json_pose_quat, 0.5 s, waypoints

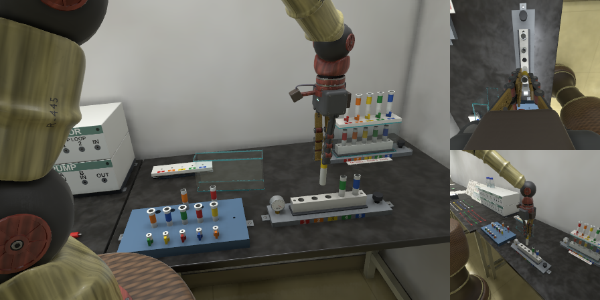R 301 -597 985, 1 1 -100, -96 28 -1, 14. Base. Camera -278 -142 1352, 86 -28 -43, -35 -93 -9
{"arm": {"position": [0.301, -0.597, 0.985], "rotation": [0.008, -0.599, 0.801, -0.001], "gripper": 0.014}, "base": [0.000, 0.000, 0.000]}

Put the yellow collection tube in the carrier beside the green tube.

{"arm": {"position": [0.294, -0.615, 0.953], "rotation": [0.001, -0.596, 0.803, -0.003], "gripper": 0.007}}
